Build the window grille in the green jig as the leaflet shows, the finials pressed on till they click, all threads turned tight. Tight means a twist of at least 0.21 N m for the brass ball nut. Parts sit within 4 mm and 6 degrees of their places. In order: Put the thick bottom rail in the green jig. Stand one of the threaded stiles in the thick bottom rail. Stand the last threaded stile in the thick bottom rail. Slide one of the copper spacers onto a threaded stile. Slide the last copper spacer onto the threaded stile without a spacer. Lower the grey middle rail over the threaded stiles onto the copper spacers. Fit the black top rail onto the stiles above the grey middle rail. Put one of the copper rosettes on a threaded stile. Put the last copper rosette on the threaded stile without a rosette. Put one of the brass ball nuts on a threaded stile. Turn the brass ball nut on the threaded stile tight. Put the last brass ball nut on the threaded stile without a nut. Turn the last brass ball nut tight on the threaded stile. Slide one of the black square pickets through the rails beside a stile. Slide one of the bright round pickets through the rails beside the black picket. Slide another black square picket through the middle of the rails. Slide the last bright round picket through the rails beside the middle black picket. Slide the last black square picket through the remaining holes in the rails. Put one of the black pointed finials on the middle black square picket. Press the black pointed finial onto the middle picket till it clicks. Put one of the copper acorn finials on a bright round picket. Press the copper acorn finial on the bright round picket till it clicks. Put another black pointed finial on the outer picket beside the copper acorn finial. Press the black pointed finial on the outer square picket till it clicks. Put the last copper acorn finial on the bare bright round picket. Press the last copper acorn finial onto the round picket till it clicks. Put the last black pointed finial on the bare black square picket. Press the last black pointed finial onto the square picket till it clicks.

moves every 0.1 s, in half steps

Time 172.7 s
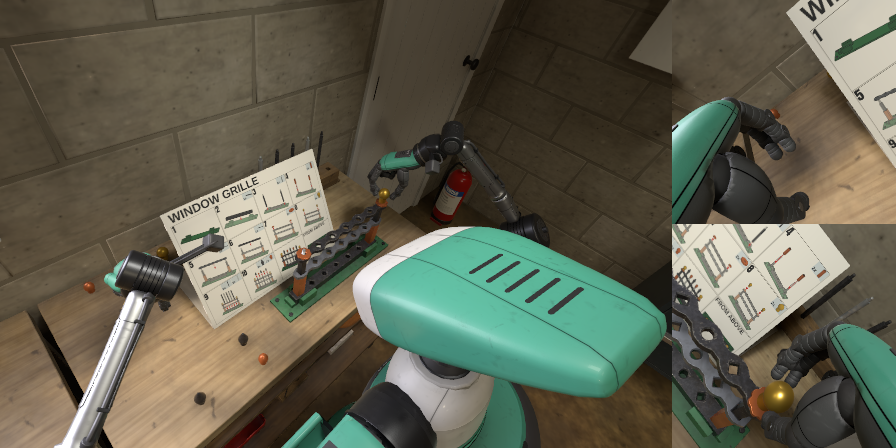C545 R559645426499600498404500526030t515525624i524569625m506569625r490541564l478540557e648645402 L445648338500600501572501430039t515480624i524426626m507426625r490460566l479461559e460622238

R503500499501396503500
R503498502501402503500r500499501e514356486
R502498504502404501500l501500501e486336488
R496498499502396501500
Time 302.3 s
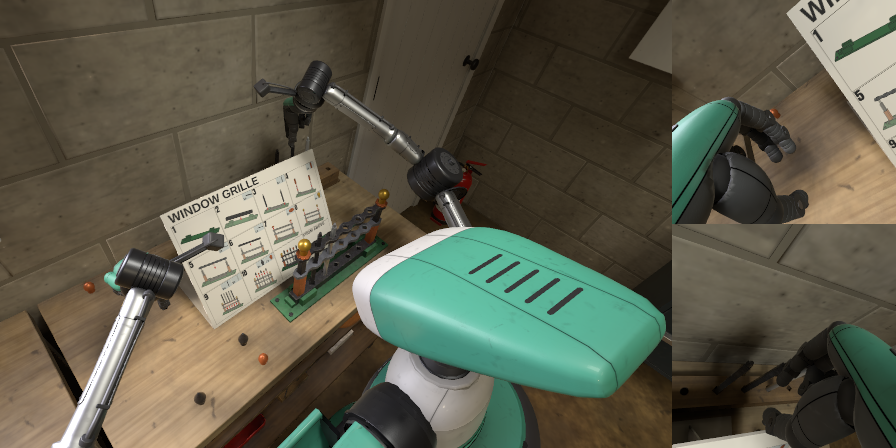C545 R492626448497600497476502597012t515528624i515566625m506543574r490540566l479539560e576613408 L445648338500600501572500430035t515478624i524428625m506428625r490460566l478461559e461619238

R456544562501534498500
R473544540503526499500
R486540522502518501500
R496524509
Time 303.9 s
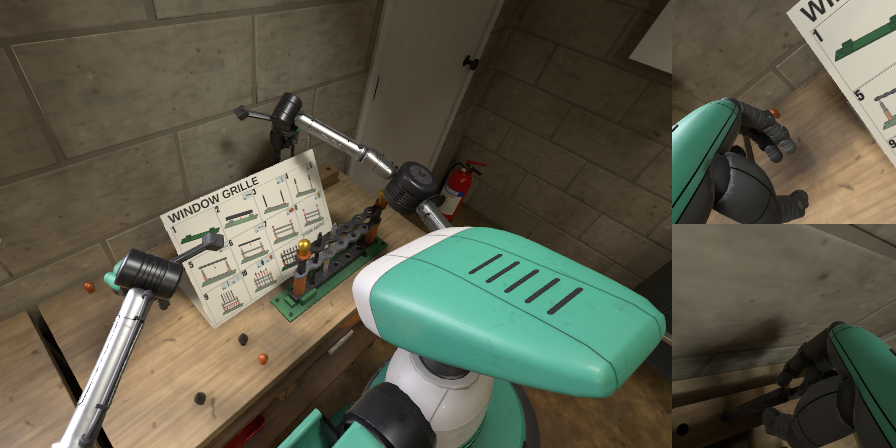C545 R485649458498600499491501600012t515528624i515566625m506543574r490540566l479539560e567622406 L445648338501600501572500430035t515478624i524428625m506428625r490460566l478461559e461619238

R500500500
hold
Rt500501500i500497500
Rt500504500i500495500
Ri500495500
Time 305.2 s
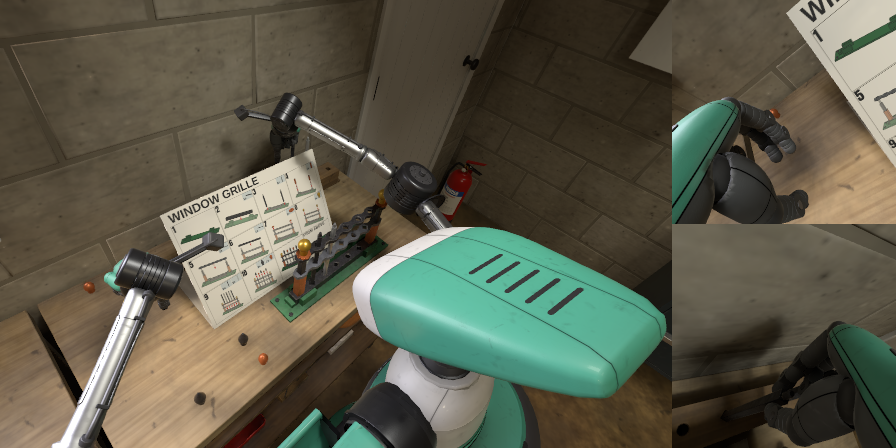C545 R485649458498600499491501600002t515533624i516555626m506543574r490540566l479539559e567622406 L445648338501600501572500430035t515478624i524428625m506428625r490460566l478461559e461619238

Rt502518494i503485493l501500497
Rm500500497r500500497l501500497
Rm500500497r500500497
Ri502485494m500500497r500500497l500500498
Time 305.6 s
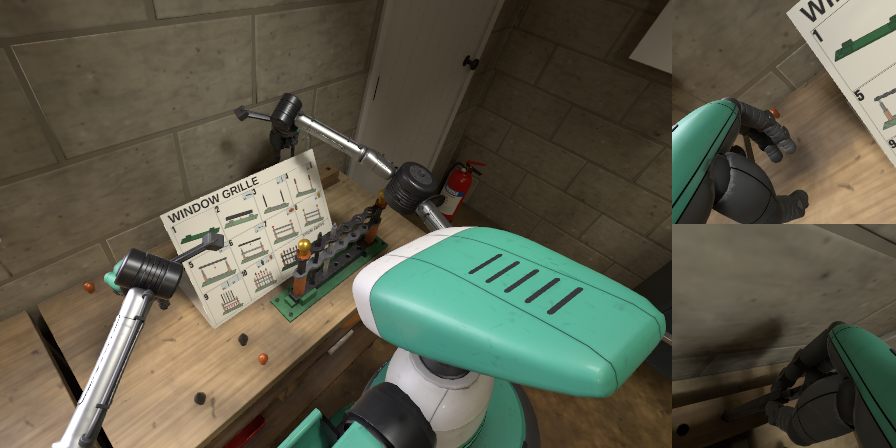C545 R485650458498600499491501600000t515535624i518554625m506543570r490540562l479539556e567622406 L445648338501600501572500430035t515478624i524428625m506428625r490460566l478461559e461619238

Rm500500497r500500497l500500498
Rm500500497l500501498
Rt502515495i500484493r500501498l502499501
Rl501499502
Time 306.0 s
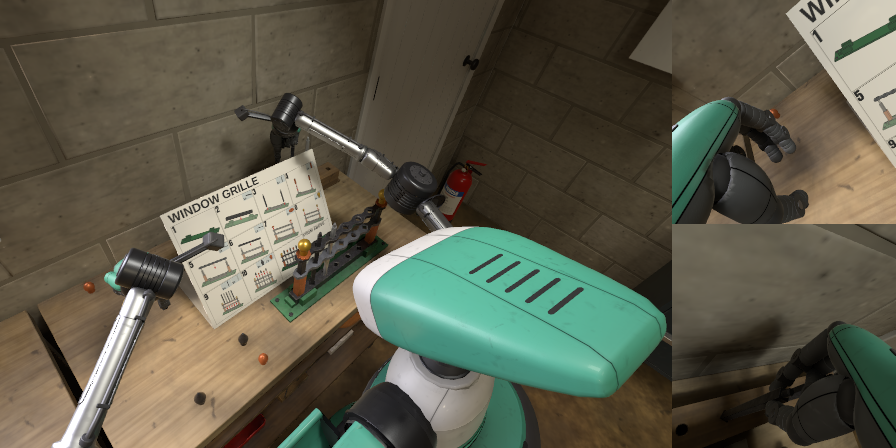C545 R485650458498600499492501600000t515535624i519554625m506544567r490540559l479540554e567622406 L445648338501600501572500430035t515478624i524428625m506428625r490460566l478461559e461619238

Rl501499502
Rl501499502
hold
hold
hold
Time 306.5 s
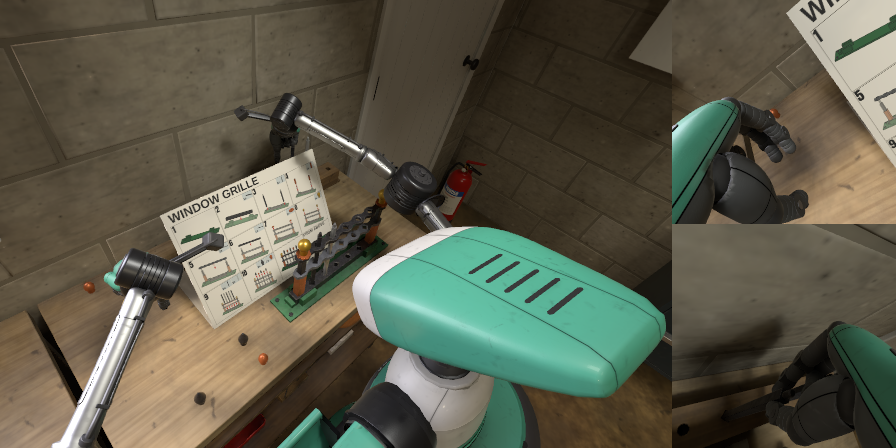C545 R485650458498600499491501600000t515535624i516554625m506543566r491541559l480538556e567622406 L445648338501600501572500430035t515478624i524428625m506428625r490460566l478461559e461619238

hold
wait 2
R501478498
R501456498
R501442498
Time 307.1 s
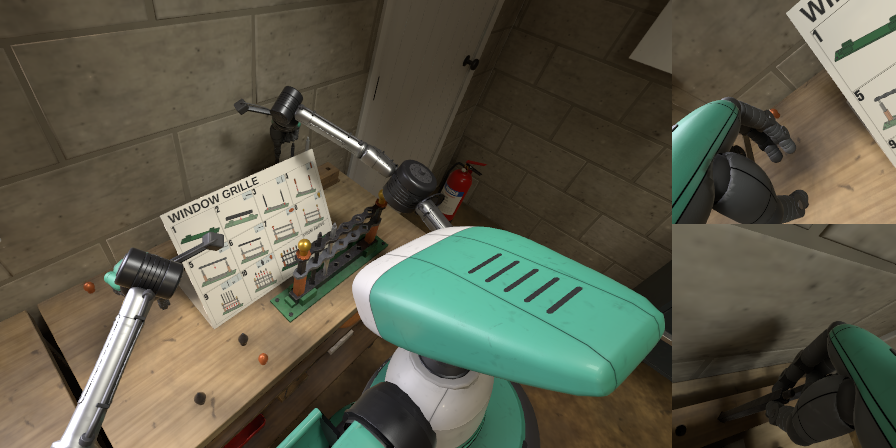C545 R485644458498600499491501600000t515535624i516554625m506543566r491541559l480538557e566620405 L445648338501600501572500430035t515478624i524428625m506428625r490460566l478461559e461619238

R501440498
R501446498
R499456497
R500474500
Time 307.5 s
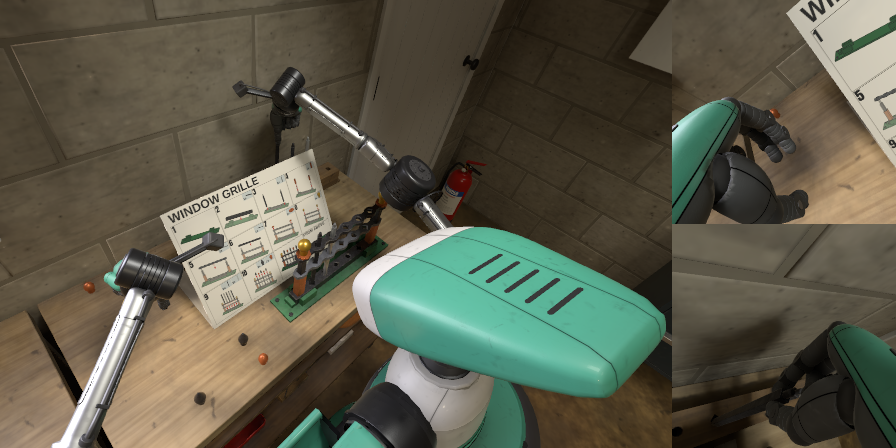C545 R485634458498600499491501600000t515535624i516554625m506543566r491541559l480538557e562615401 L445648338501600501572500430035t515478624i524428625m506428625r490460566l478461559e461619238

hold
hold
hold
R506498499500498500500
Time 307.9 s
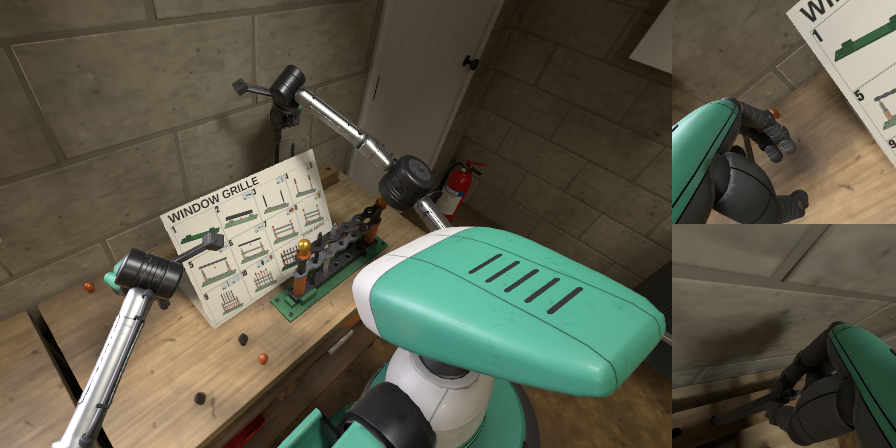C545 R485634458498600499491501600000t515535624i516554625m506543566r491541559l480538557e562614400 L445648338501600501572500430035t515478624i524428625m506428625r490460566l478461559e461619238

R510496499500496500500e521498512
R521494502499492502500e535498523
R534492503497486501500e554500531
R550488504497480501500
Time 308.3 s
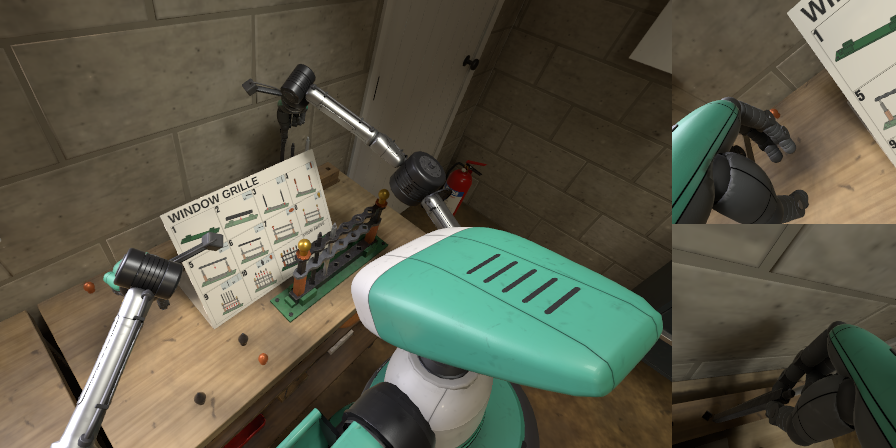C545 R490633459498600498483502599000t515535624i516554625m506543566r491541559l480538557e569614405 L445648338501600501572500430035t515478624i524428625m506428625r490460566l478461559e461619238

R567486504497476501500
R580480503496472499500
R587476500494468498500
R590468495494466498500
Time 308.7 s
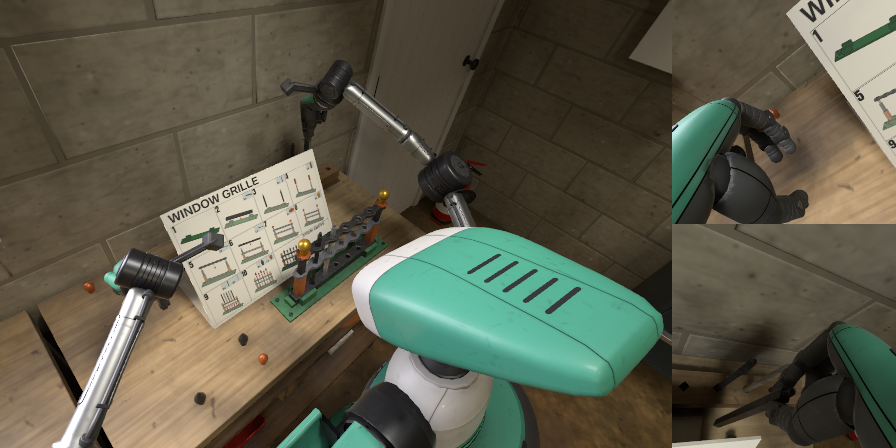C545 R506629459499600495463504593000t515535624i516554625m506543566r491541559l480538557e587617413 L445648338501600501572500430035t515478624i524428625m506428625r490460566l478461559e461619238

R588462491494464498500
R580456484496464499500
R573454477497464498500
R564450468497462498500
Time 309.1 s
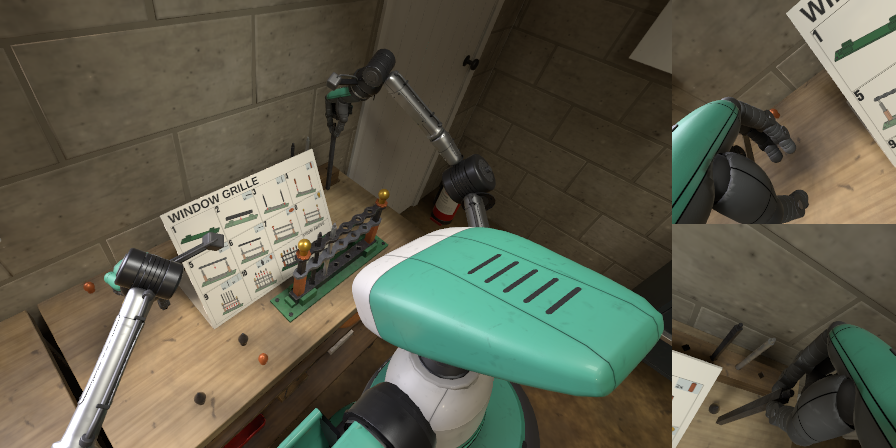C545 R523620455501600493441506580000t515535624i516554625m506543566r491541559l480538557e603618416 L445648338501600501572500430035t515478624i524428625m506428625r490460566l478461559e461619238

R554448462497462498500
R544446452497462498500e528484494
R535446444498464499500e521484494
R524446435498464499500e514482493
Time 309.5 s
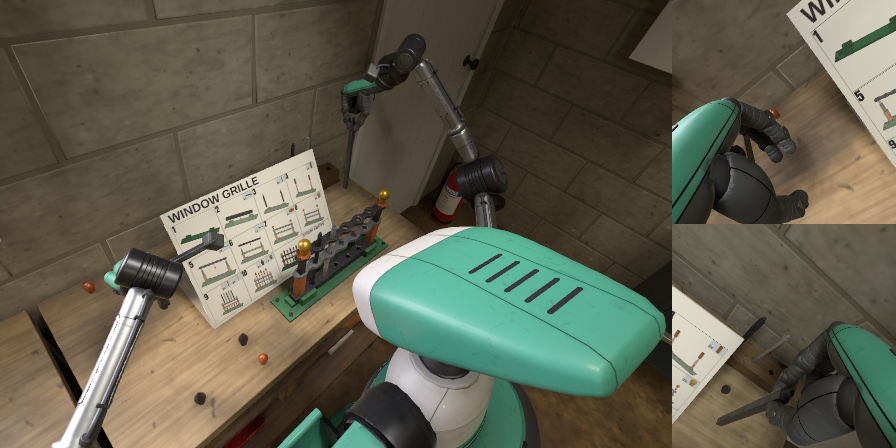C545 R532610445504600493421507561000t515535624i516554625m506543566r491541559l480538557e609615415 L445648338501600501572500430035t515478624i524428625m506428625r490460566l478461559e461619238

R517450427499464502500
R511452418501462503500
R507458411501464503500
R501466405501464506500
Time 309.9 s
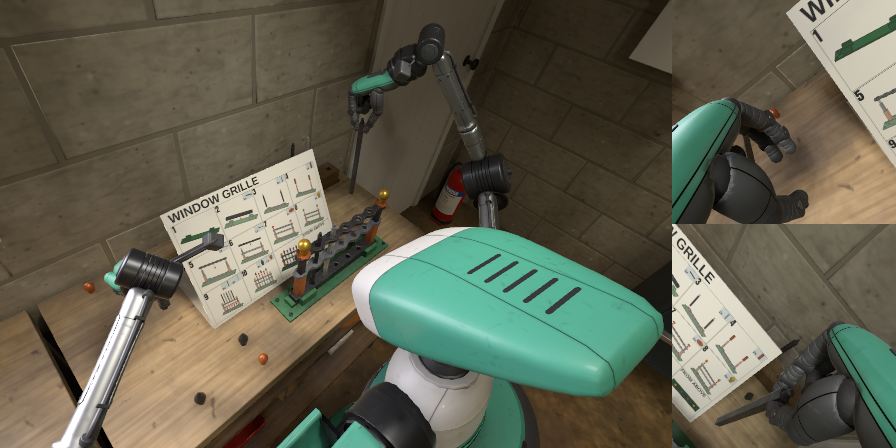C545 R534601430504600495409506541000t515535624i516554625m506543566r491541559l480538557e611613414 L445648338501600501572500430035t515478624i524428625m506428625r490460566l478461559e461619238

R498478402501466506500
R498490405501468506500
R498498412499470504500
R498504427499472504500
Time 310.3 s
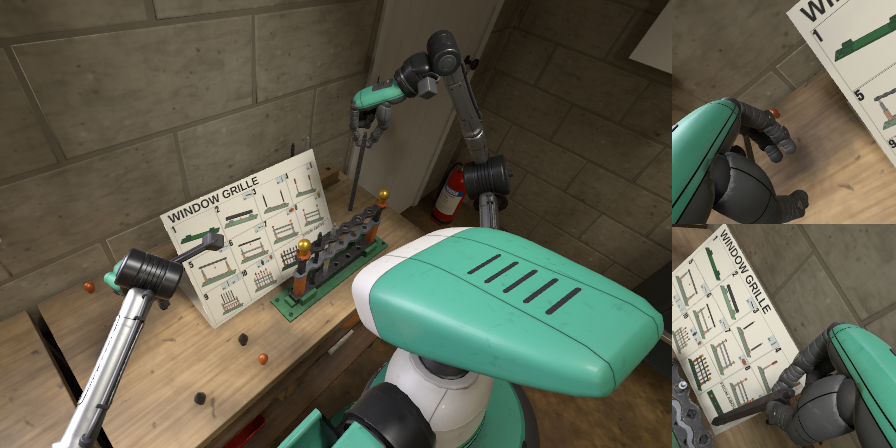C545 R534599409501600497401501516000t515535624i516554625m506543566r491541559l480538557e612614414 L445648338501600501572500430035t515478624i524428625m506428625r490460566l478461559e461619238

R497508443499478504500
R499510461498484503500
R501508474499488502500e507504500
R500504486499492502500e510502499
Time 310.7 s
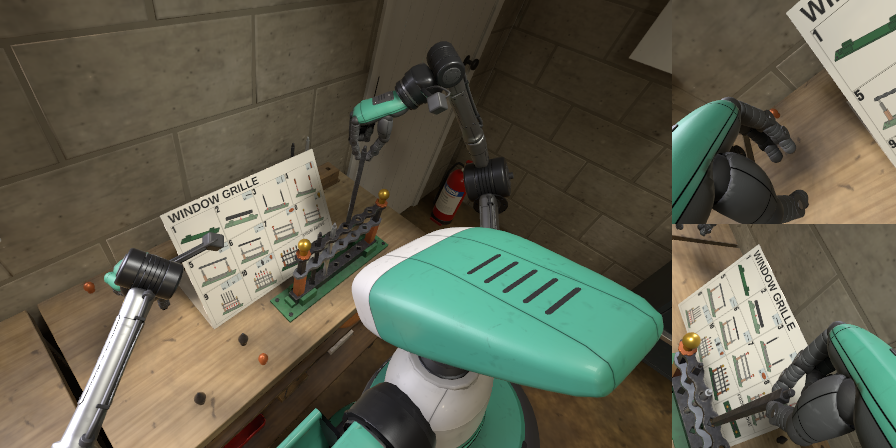C545 R534601401499600498400499505000t515535624i516554625m506543566r491541559l480538557e613615414 L445648338501600501572500430035t515478624i524428625m506428625r490460566l478461559e461619238

R500502493499494502500
hold
hold
hold
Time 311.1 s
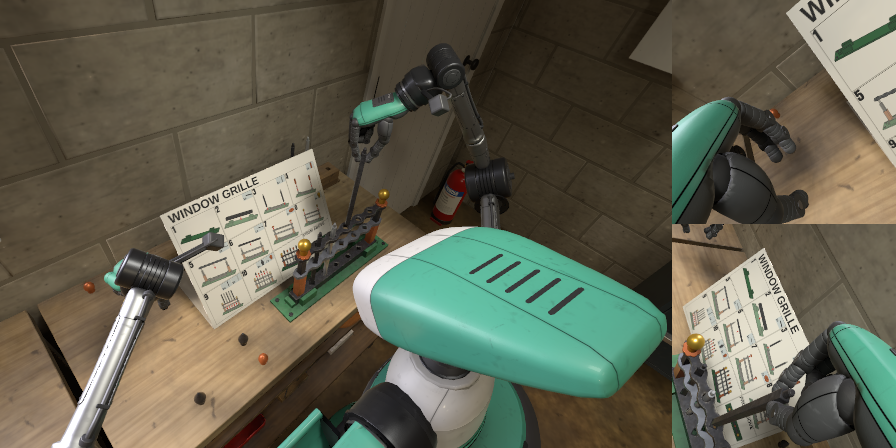C545 R534601401498600497400499503000t515535624i516554625m506543566r491541559l480538557e614616414 L445648338501600501572500430035t515478624i524428625m506428625r490460566l478461559e461619238

hold
hold
R502500501
R502502501500498500500
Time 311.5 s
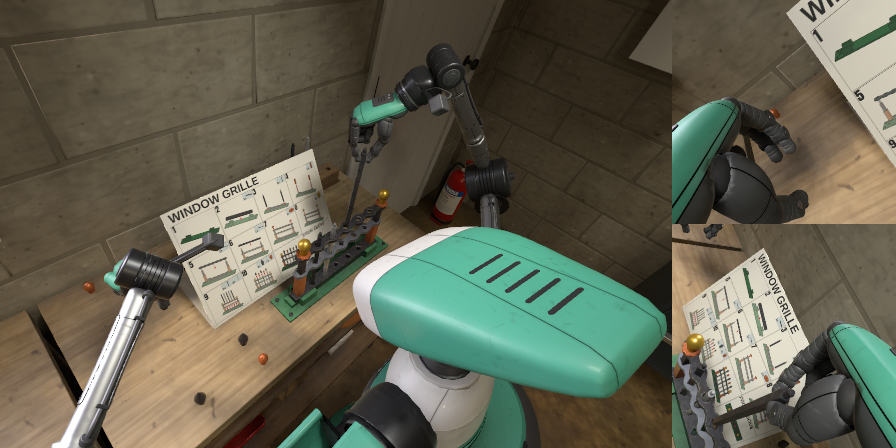C545 R534601401498600497400499503000t515535624i516554625m506543566r491541559l480538557e614616414 L445648338501600501572500430035t515478624i524428625m506428625r490460566l478461559e461619238

R502502501
R502502501
R501502503500498500500
R501502503
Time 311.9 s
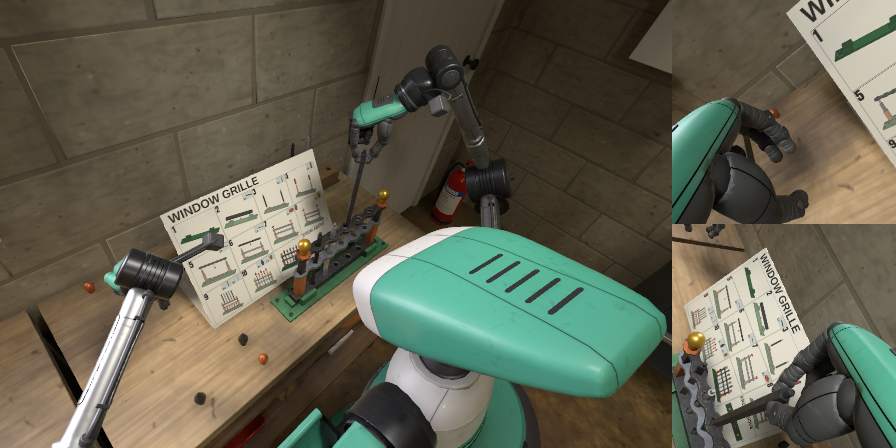C545 R534602401499600497400499501000t515535624i516554625m506543566r491541559l480538557e614616414 L445648338501600501572500430035t515478624i524428625m506428625r490460566l478461559e461619238

R500504500
R500506500
R500508500
R501508498
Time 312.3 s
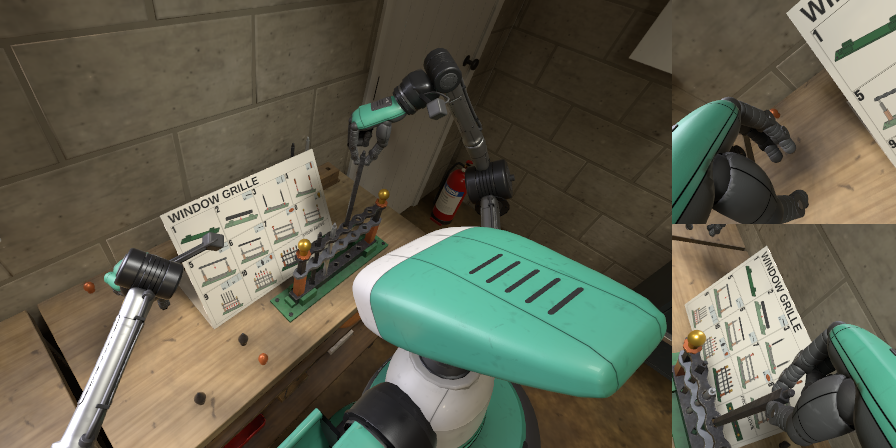C545 R534604401499600497400499501000t515535624i516554625m506543566r491541559l480538557e615617415 L445648338501600501572500430035t515478624i524428625m506428625r490460566l478461559e461619238

R501508498
R501506498
R500508500
R500510500
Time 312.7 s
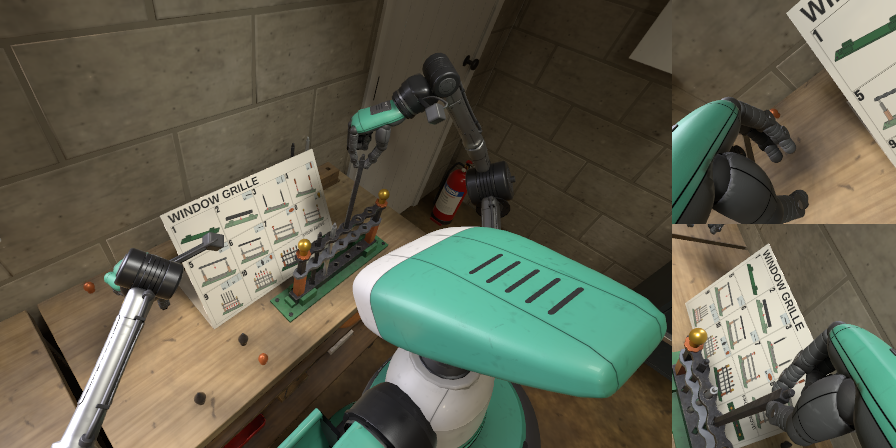C545 R534606401499600497400499501000t515535624i516554625m506543566r491541559l480538557e616618415 L445648338501600501572500430035t515478624i524428625m506428625r490460566l478461559e461619238

hold
hold
hold
R502518497
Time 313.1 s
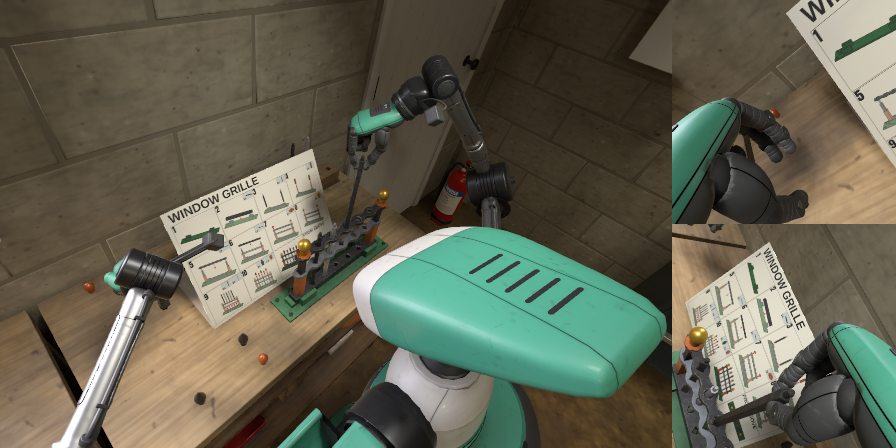C545 R534607401498600497400498501000t515535624i516554625m506543566r491541559l480538557e616619415 L445648338501600501572500430035t515478624i524428625m506428625r490460566l478461559e461619238

R502540497
R502558497
R501568498
R501576498
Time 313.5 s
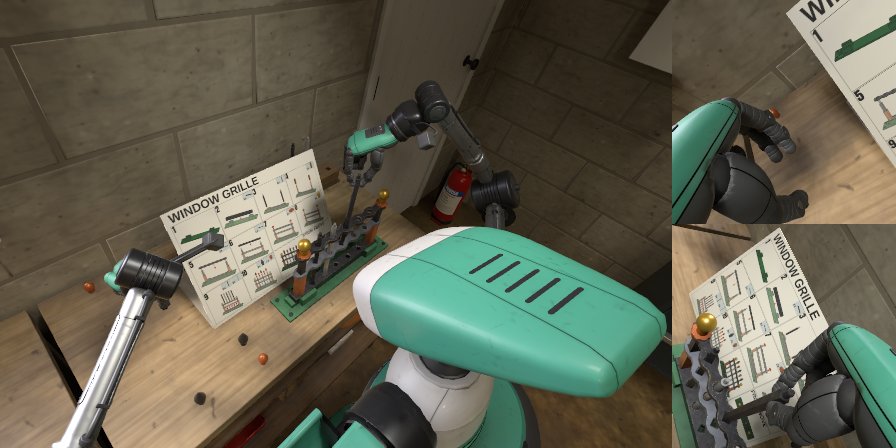C545 R534620401499600497400499501000t515535624i516554625m506543566r491541559l480538557e622624415 L445648338501600501572500430035t515478624i524428625m506428625r490460566l478461559e461619238

R501580498
R500580500
R500580500
R501578498501498498500
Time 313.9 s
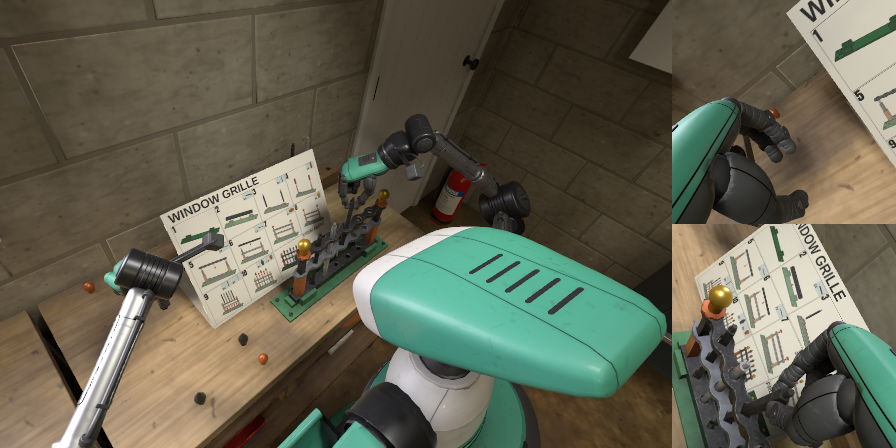C545 R534637401499600497400499501000t515535624i516554625m506543566r491541559l480538557e631631412 L445648338501600501572500430035t515478624i524428625m506428625r490460566l478461559e461619238

R501574498
R498560499500500500500
R500542500
R501520498
